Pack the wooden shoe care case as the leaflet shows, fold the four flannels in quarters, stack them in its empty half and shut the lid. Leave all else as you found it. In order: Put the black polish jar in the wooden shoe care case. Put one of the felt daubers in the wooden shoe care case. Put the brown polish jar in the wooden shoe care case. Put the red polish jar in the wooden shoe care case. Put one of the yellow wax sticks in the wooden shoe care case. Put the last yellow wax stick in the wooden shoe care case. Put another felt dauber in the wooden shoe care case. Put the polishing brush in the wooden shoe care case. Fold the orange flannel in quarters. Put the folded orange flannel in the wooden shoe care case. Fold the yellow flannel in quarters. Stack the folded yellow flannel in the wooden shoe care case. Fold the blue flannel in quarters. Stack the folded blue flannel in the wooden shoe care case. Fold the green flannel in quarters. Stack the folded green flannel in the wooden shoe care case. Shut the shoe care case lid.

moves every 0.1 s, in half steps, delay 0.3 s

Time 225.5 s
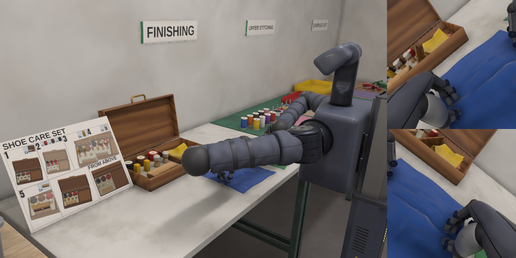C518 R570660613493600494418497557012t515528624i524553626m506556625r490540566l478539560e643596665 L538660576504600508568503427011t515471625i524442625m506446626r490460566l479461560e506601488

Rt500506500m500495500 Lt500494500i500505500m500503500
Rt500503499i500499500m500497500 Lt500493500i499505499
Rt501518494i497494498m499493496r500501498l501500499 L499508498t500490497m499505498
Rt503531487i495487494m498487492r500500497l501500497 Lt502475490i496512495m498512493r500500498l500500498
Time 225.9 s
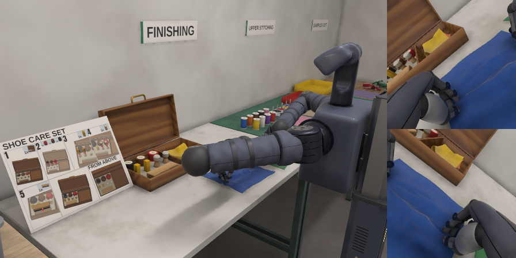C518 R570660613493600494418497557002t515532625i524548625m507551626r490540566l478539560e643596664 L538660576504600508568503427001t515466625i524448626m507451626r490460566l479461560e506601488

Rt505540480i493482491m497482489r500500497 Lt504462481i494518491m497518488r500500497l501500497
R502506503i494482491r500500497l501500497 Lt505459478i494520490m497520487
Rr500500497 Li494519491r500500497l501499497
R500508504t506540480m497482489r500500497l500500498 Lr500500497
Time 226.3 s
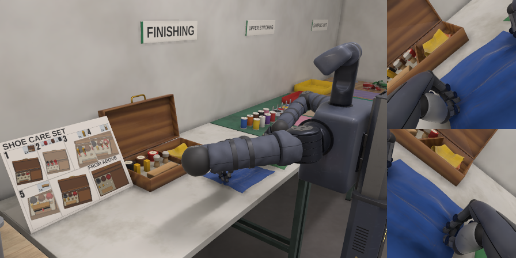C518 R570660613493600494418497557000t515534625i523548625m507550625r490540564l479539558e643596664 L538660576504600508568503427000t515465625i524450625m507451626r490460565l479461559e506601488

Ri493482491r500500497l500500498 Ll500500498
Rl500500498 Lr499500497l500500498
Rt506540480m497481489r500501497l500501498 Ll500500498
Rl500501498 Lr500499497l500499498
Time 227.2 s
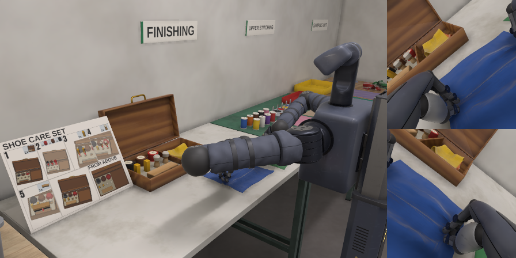C518 R570660613492600494418497557000t514534625i524547625m507549626r490541558l479541552e643596664 L538660576504600508568503427000t515464625i523452625m506451626r490459557l479459552e506601488

Lr500498499
hold
L496506498
hold
R502510503 L497508499
hold
hold
R502508503 L497506499
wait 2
R502504503 L496502498
R502500503 L496498498
R502494503 L497492499
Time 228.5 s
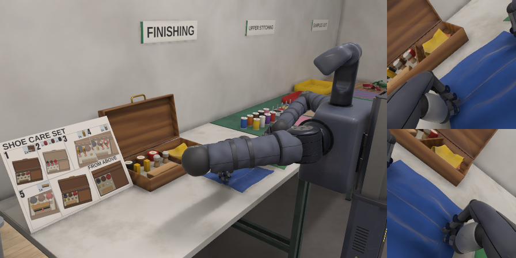C518 R570660613492600494418497557000t514534625i524547625m507549626r490543556l478542551e643596664 L538660576504600508568503427000t515464625i523452625m506451626r490457555l478458551e506601488

R502488503 L500486500t505460479
R501484502 L500482500
R500482500 L499482498
R500482500 L499482498
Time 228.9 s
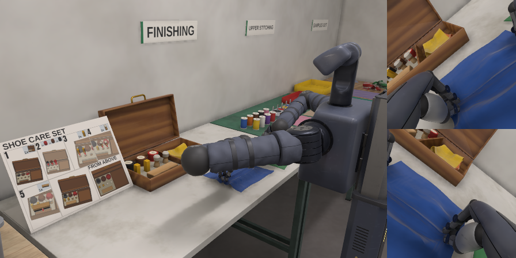C518 R570659613493600494418498557000t514534625i524547625m507549626r490543556l478542551e643596665 L538659576504600508568503427000t516463625i523452625m506452626r490457555l478458551e506601488

R500484500 L499484498
R501490502 L500490500
R501494502 L500494500
hold
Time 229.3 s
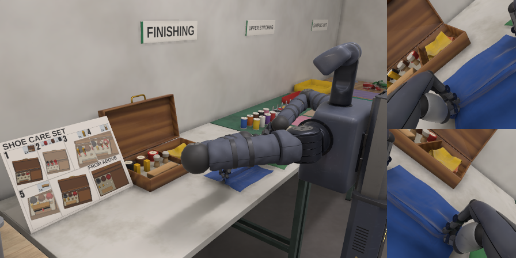C518 R570655613493600494418497557000t514534625i524547625m507549626r490543556l478542551e644593665 L538655576504600508568503427000t516463625i523452625m506452626r490457555l478458551e506599488

hold
hold
R500492500499500498500 L500492500499500498500
R502482499498500497500 L502482499498500497500
R502470499497500495500 L502470499494500494500
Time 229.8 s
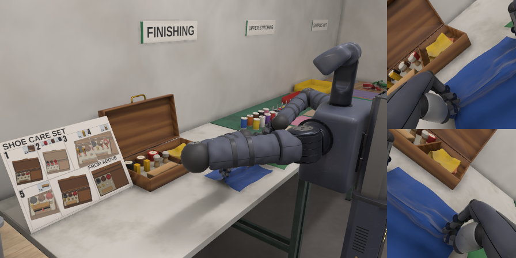C518 R570654614493600494418498557000t514534625i524547625m507549626r490543556l478542551e644592665 L538654576504600508568503427000t516463625i523452625m506452626r490457555l478458551e506598488

R502462499493500492500 L502462499493500492500
R503458498493500492500 L502458499493500492500
R505458497495500491500 L504458495493500492500e498466501
R507460496495500491500 L506460494493500492500
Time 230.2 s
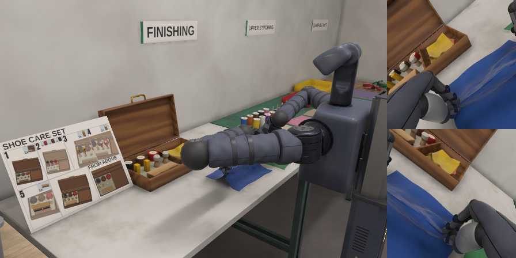C518 R570649613496600492418501557000t514534625i524547625m507549626r490543556l478542551e644590665 L538649576507600505568499427000t516463625i523452625m506452626r490457555l478458551e506596488

R508462493493500492500 L508460493493500492500
R509462492493500492500 L511462491493500492500
R513462490493498492500 L513462490493500492500
R514462489493500492500 L513464490495500491500
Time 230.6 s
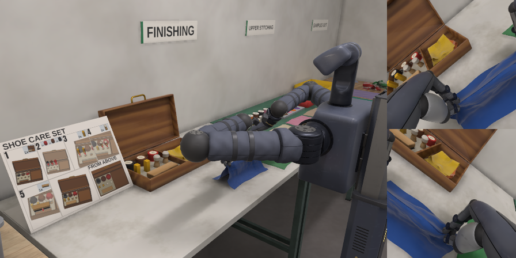C518 R571641612502599488418508557000t514534625i524547625m507549626r490543556l478542551e645584665 L539641575513599500568491428000t516463625i523452625m506452626r490457555l478458551e506590489

R514464489496500493500 L512464488496500493500
R513468490496500493500 L512468488494500494500
R511472491496500493500 L511472491494502494500
R509478495495500496500e505482497 L508478493
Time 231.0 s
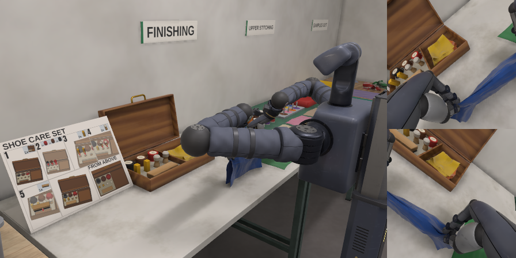C518 R574632610507598483419515557000t514534625i524547625m507548626r490543556l478542551e646579665 L542633573519598496568484428000t516463625i523451625m506452626r490457555l478458551e506585489

R505486497 L504486495498500497500
R503492498499500498500 L502492496
hold
R500500500
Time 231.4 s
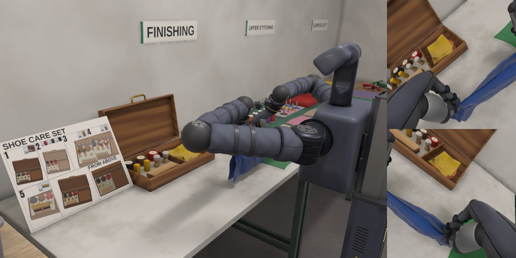C518 R576627608510597480419520556000t514534625i524547625m506548626r490543556l478542551e646575664 L544627571521597493567480428000t516463625i523451625m506452626r490457555l478458551e506582488

hold
hold
L500500500
hold
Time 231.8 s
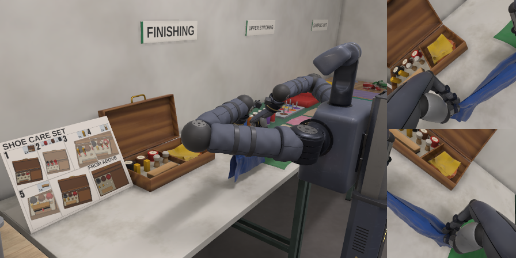C518 R577626608511597480420520556000t514534625i524547625m506548626r490543556l478542551e647574664 L545626571522597493567479428000t516463625i523451625m506452626r490457555l478458551e506582488

hold
hold
hold
hold
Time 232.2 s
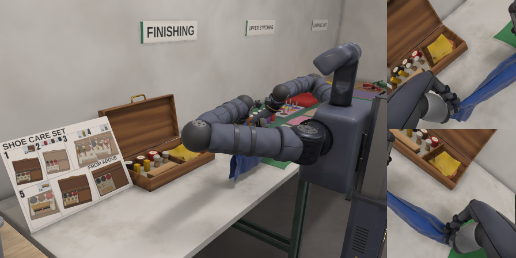C518 R577626608511597480420520556000t514534625i524547625m506548626r490543556l478542551e647575664 L545626571522597493567479429000t516463625i523451625m506452626r490457555l478458551e506582488

hold
hold
hold
hold
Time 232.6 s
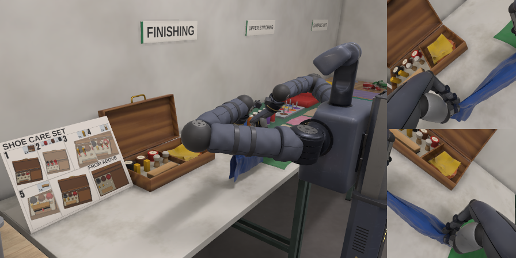C518 R577626608511597480420520556000t514534625i524547625m506548626r490543556l478542551e647575664 L545626571522597493567479429000t516463625i523451625m506452626r490457555l478458551e506582488

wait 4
R500500500
hold
hold
hold
L500502500
R500508500 L500508500498500501500
R498516501 L498516501
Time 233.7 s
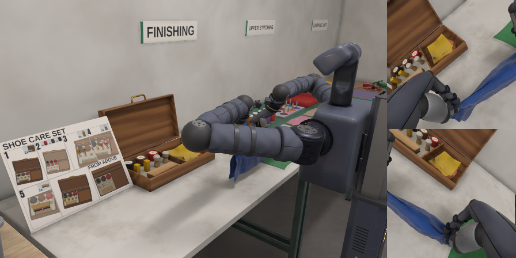C518 R577627608511597480420520556000t514534625i524547625m506548626r490543556l478542551e646575664 L545626571522597493567479428000t516463625i523451625m506452626r490457555l478458551e506582488

R498526504499500498500 L498524504497500499500
R496532505498500497500 L496530505
R492532510 L491532508499500498500
R487530513496498498500 L486530511498500497500e500510504
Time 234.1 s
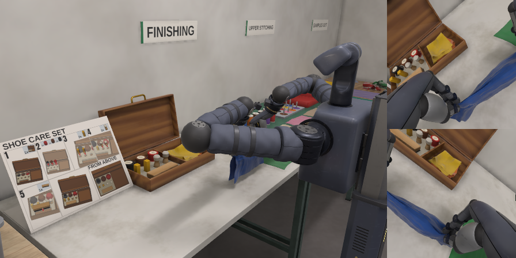C518 R576629608511597480420521556000t514534625i524547625m506548626r490543556l478542551e646575664 L544629571522597492567479429000t516463625i523451625m506452626r490457555l478458551e506583489

R482526516 L481528514
R479524520499500498500 L478524518499500498500
R478522518499500498500 L478522518499500498500
R478522518498500497500 L478522518498500497500
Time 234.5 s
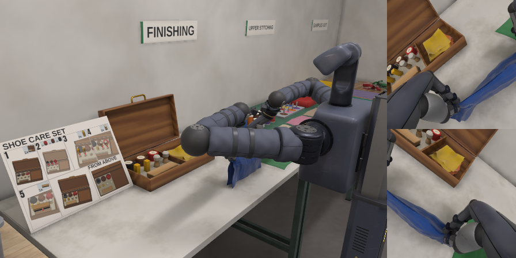C518 R574635610513597477420524555000t514534625i524547624m506548626r490543556l478542551e646580665 L542635573524597490567476429000t516463625i523451625m506452626r490457555l478458551e506586490

R479522520498500497500 L478522518496500498500
R479522520 L479522520
R481524519499500498500 L479524520499500498500
R480526517496500498500 L480524517498500497500
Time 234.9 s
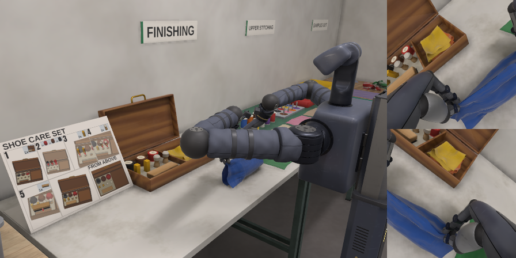C518 R570640614515596476420526554000t514534625i524547624m506548626r490543556l478542551e644583665 L537640577526596489566474430000t516463625i523451625m506452626r490457555l478458551e505588491

R478524518496500498500 L479524515498500497500
R480524517498500497500 L480524517498500497500
R482526516498500497500 L480526517498500497500
R480526517498502497500 L480526517496500498500
